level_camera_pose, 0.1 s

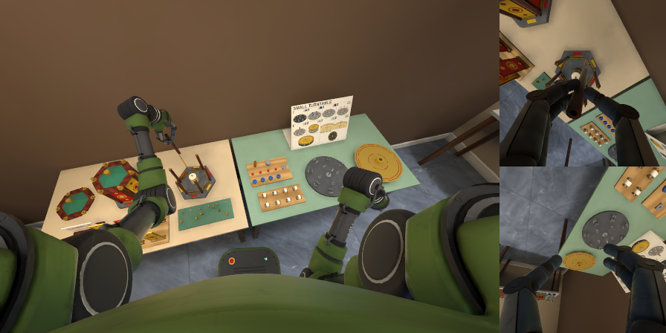R 437 663 238, 28 91 32, -75 0 66, 61, tips 0 -40 145, 12 38 147, -12 38 147. L -382 673 538, -2 100 -5, 51 5 86, 5, tips 0 10 145, 12 -12 147, -12 -12 146. Base. Head -3 60. Camera 1823, 0 87 50, 100 0 0
R609666309528591532425500566061t500500500i500500500m500500500 L404668385498600495551505586005t500500500i500500500m500500500 B500500500 E500500

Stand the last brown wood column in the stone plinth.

Rt500499500 L402672386497600496551505586000t500494497i500506498m500506498
